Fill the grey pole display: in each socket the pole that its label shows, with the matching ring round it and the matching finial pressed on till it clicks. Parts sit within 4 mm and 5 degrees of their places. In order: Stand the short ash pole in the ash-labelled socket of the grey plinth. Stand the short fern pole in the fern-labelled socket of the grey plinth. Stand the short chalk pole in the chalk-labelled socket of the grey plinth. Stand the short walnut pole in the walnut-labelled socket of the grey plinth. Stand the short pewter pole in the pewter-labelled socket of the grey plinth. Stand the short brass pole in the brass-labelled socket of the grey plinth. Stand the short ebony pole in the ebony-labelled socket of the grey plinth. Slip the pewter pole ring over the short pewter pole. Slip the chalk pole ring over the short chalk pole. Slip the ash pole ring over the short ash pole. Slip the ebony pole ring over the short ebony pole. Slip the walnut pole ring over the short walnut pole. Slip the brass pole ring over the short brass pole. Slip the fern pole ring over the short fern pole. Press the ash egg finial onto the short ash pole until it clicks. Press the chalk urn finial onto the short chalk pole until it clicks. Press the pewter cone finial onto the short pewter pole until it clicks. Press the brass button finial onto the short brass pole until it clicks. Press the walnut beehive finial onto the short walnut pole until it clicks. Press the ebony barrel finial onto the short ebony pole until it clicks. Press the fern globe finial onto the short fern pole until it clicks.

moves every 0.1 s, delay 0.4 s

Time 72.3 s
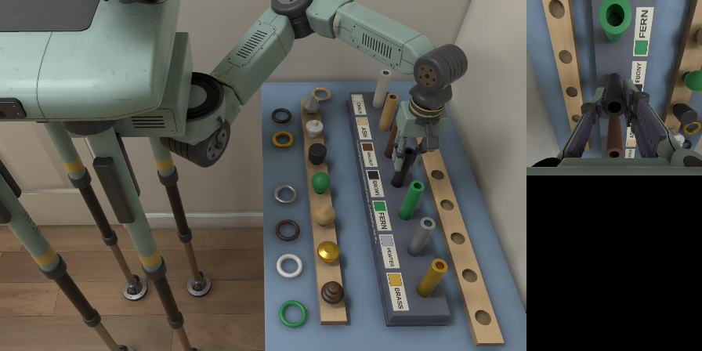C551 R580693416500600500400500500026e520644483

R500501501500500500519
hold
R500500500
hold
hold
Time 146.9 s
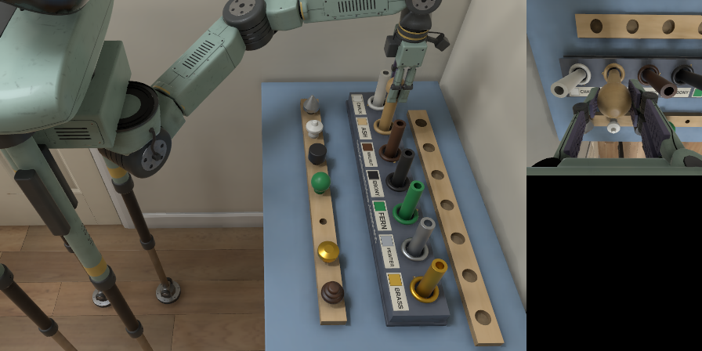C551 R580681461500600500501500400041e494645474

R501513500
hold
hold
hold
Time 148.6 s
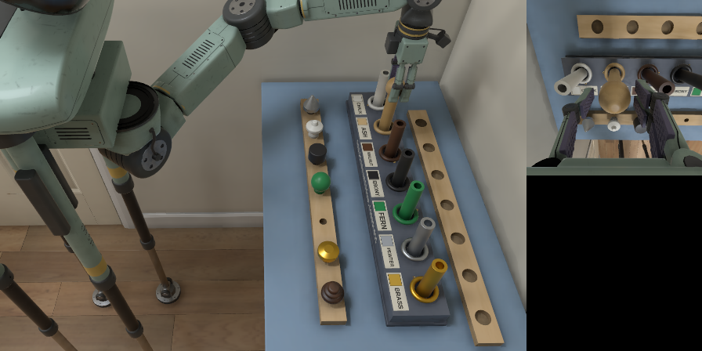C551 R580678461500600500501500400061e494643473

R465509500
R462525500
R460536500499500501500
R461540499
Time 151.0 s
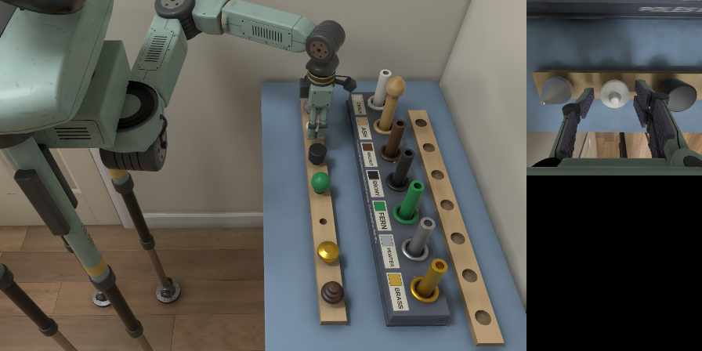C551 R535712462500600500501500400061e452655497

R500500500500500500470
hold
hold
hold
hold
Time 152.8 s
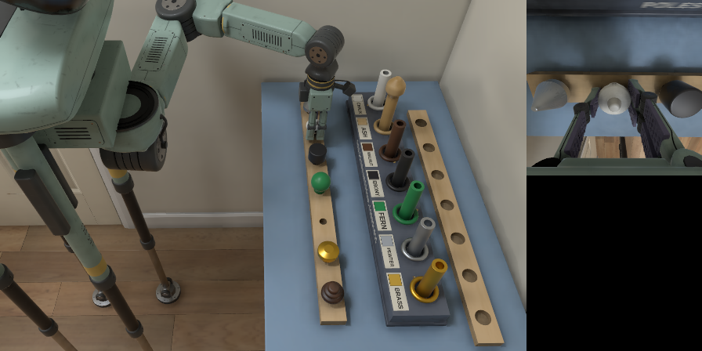C551 R535712461500600500501500400040e452656497

R533463517
R537469519
R540473522
R542475523
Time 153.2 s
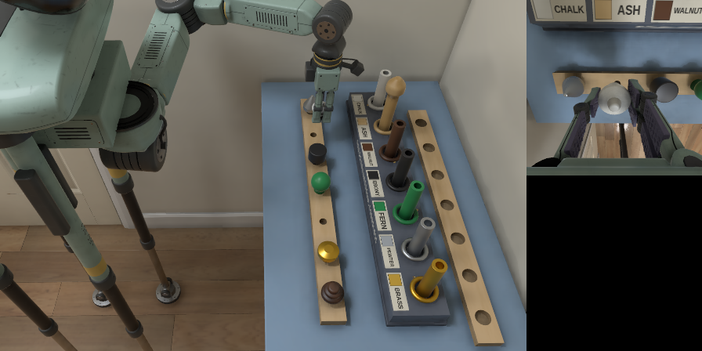C551 R539697464500600500501500400040e454650496

R543478523
R543480523
R540484522
R536487520
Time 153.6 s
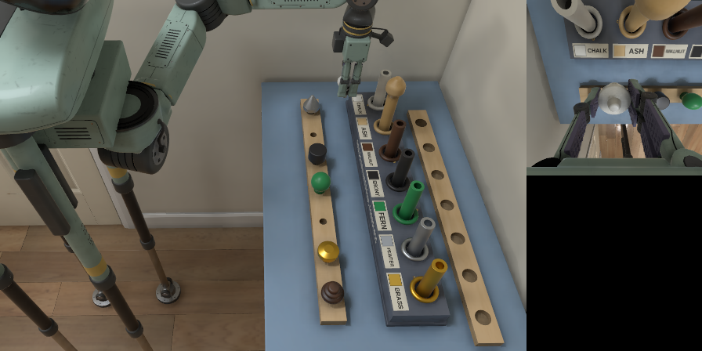C551 R553685471499600499501499400040e467644490

R525495514
R515501509
R507503505
hold
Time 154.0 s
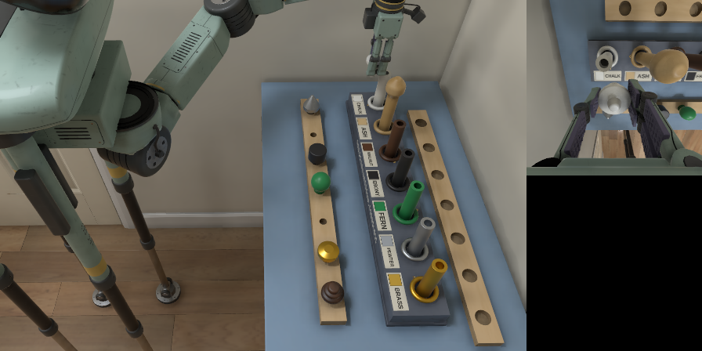C551 R572676481499600499501499400040e484641480

hold
hold
R501501500
R503501501
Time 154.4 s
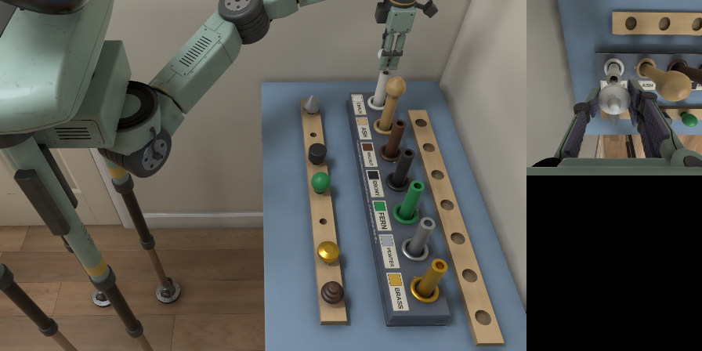C551 R577675484500600500501500400040e492641474

R505502501
R506502501
R505503500
R503504500
R501505500
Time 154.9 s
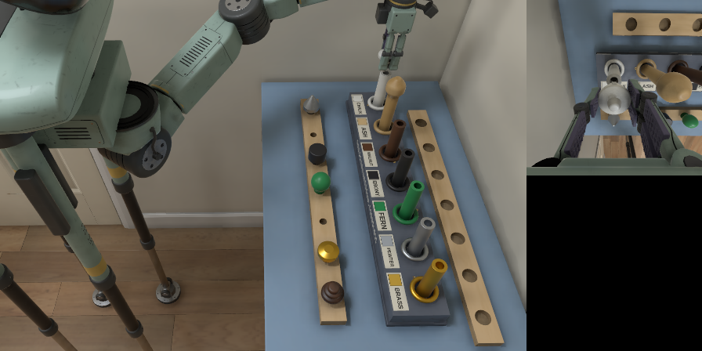C551 R578676484500600500501500400040e492641474

R500506500
R500506500
R500506500
R500506500
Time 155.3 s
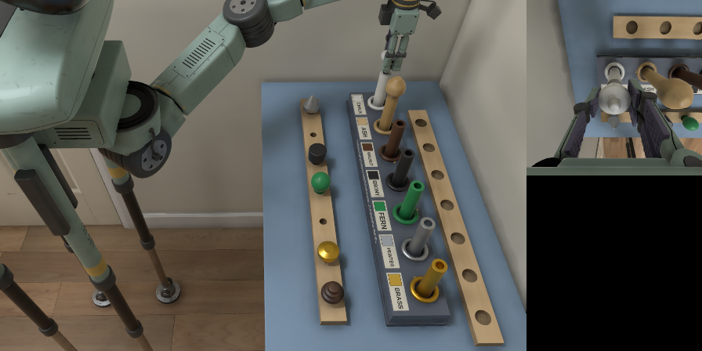C551 R580677484500600500501500400040e494642473

R500506500
R500506500
R500506500
R500506500
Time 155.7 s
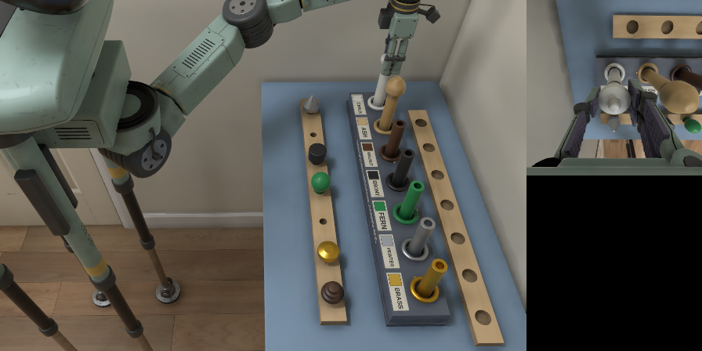C551 R580679484500600500501500400040e494643473

R500508500
R500511501
R501513501
hold
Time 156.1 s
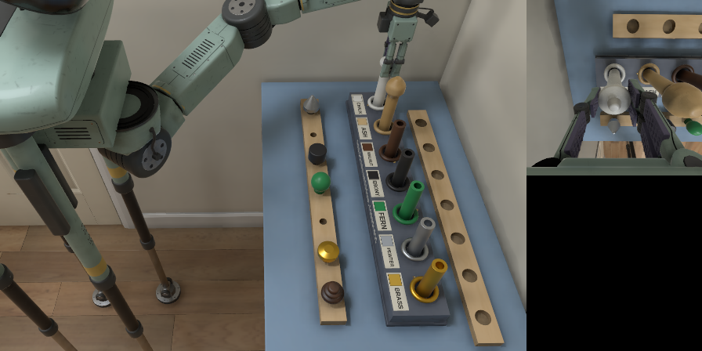C551 R580681484500600500501500400040e493644474

hold
R501506501500500501521
R501501501
R501497500
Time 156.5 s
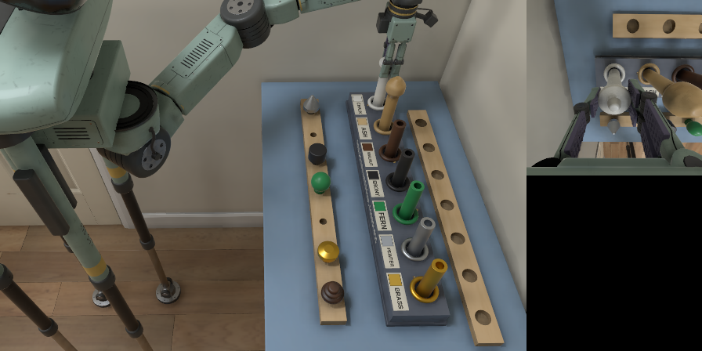C551 R580682484501600500501500400040e493644475

hold
hold
hold
hold
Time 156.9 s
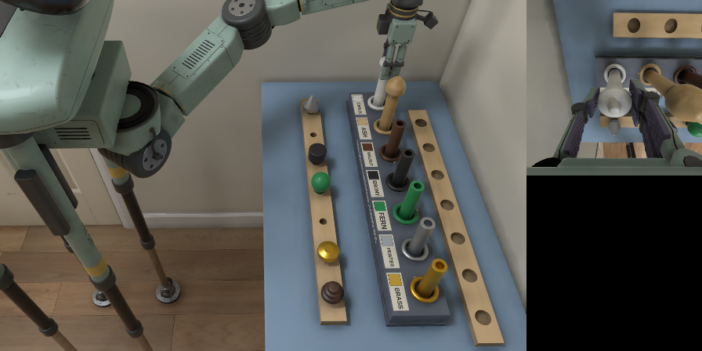C551 R580683484499600500501500400048e493645475

R500491500
R499481500
R498468499
R495464500
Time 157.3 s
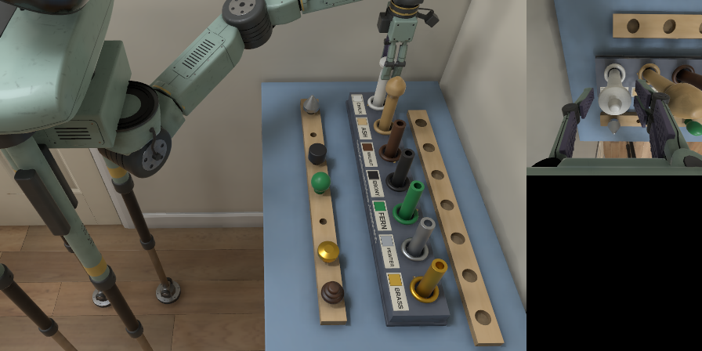C551 R580682484500600500501500400061e493644474

R485475499
R474494500
R463515501
R456528500
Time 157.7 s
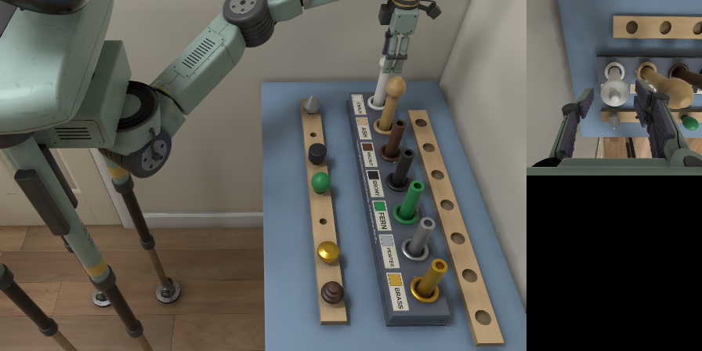C551 R580674484500600500501500400061e494641472

R453535500
R452536499
R452536499
R453536499e452521521
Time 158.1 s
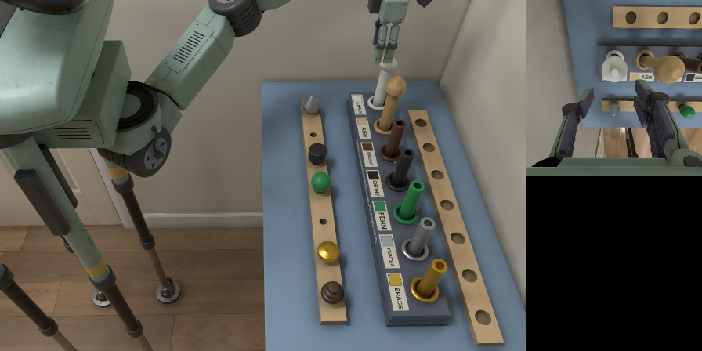C551 R570670484500600501501501400061e484638478

R456536499
R463534499
R477526499
R487520500
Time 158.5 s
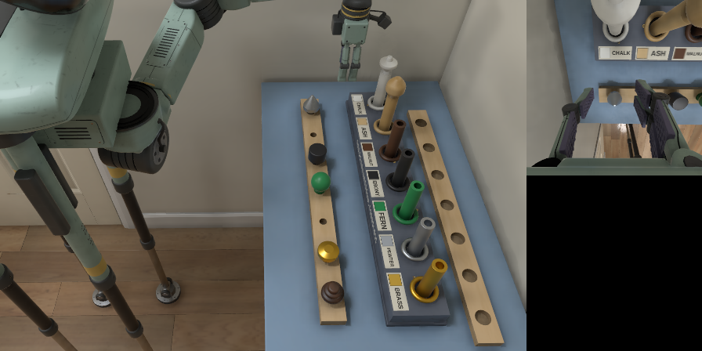C551 R551684484500600501501501400061e463643491

R495510500
hold
hold
hold
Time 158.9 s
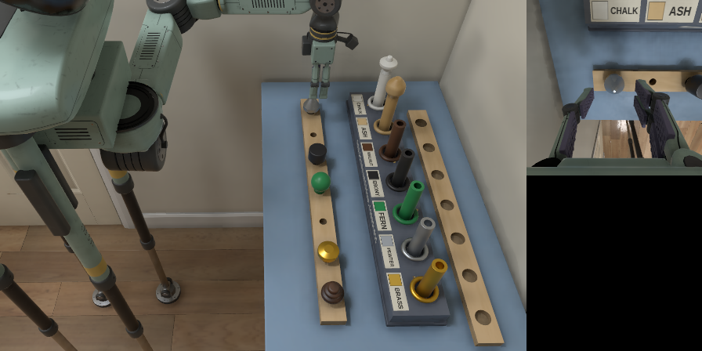C551 R536698484500600501501501400061e448651497

R500508500
R500518500
R500528500
R500531500
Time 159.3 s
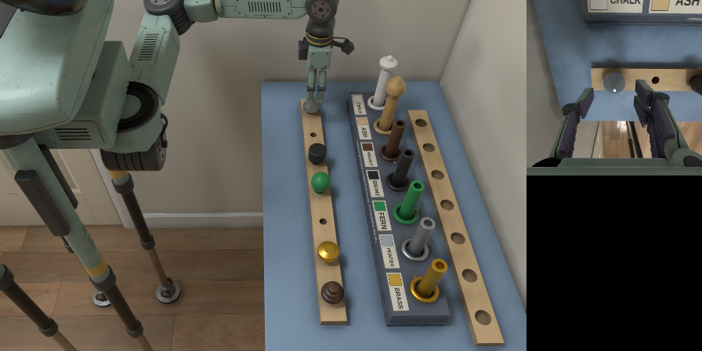C551 R535700484500600500501500400061e447652497

R500526500
R500517500
R500507500
hold
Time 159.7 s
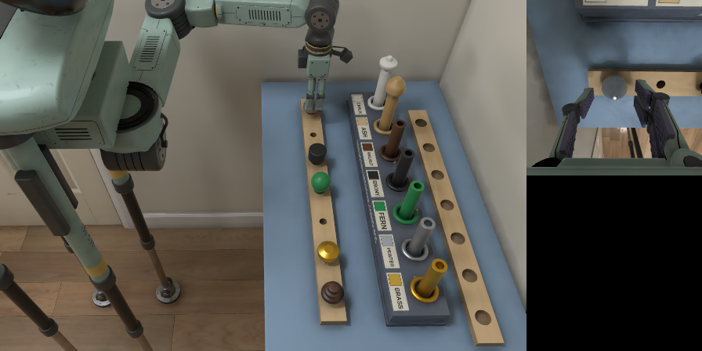C551 R535708484500600500501500400061e446655498

hold
R500500500500500500470
hold
hold
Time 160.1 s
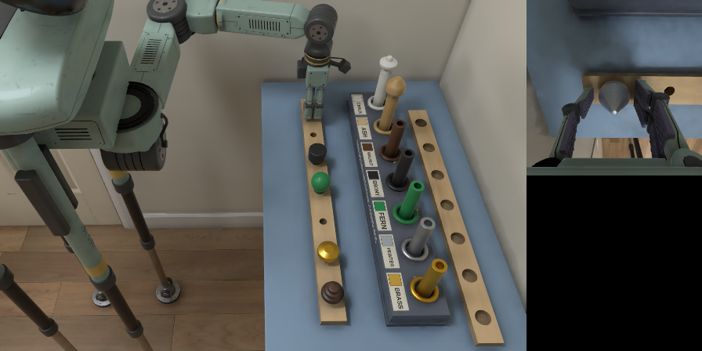C551 R535714484500600500501500400061e446659499

hold
hold
hold
hold
hold
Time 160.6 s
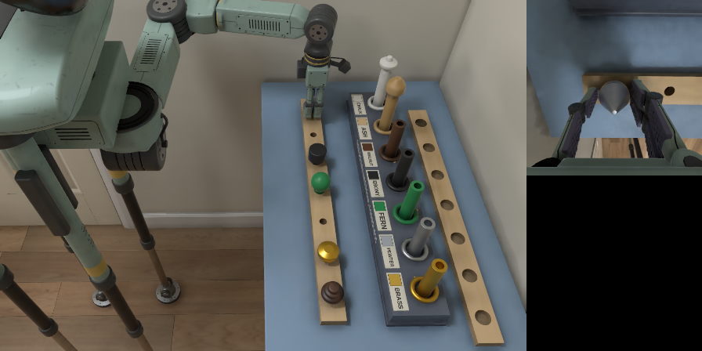C551 R535714484500600500501500400046e446659499

hold
hold
hold
hold
